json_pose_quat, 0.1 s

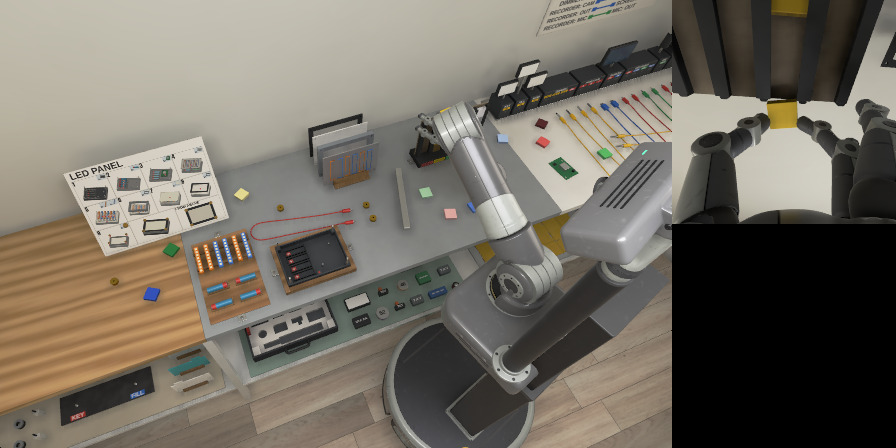R 629 -337 224, 96 -29 6, 29 96 -1, 36, tips 0 -31 176, 30 101 173, 0 28 178, -30 101 173. Base. Camera -49 676 1334, 43 -33 -84, -62 -79 0
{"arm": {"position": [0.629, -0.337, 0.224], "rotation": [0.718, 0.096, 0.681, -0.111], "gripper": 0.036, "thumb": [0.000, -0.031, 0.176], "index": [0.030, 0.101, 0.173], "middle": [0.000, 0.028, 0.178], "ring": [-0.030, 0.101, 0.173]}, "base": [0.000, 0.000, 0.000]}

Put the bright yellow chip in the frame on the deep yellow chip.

{"arm": {"position": [0.629, -0.334, 0.223], "rotation": [0.719, 0.100, 0.681, -0.101], "gripper": 0.021, "thumb": [0.000, -0.026, 0.175], "middle": [0.000, 0.020, 0.176], "ring": [-0.030, 0.100, 0.173]}}
